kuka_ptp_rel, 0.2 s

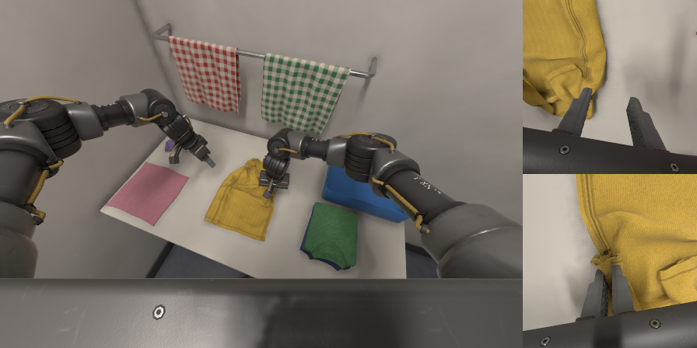R joints 65 4 -96 66 -70 -22 157, 520 -46 43, 6 1 -100, 13 99 2, 7. L joints 80 32 -101 77 -58 4 93, 596 214 147, 6 -28 -96, 68 71 -16, 44. Torso joints 856. Base. Head 0 56. Camera 122 1 759, 56 0 -83, 0 -100 0

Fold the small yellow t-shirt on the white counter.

R: PTP_REL {A1 0.81, A2 2.98, A3 0.96, A4 5.31, A5 0.08, A6 -0.63, A7 -0.44}
R: GRIP(5.7)
L: PTP_REL {A1 0.01, A2 -3.05, A3 -0.50, A4 -0.41, A5 -1.11, A6 -1.65, A7 4.37}
L: GRIP(45.3)
SET_torso({t1 -1.0})
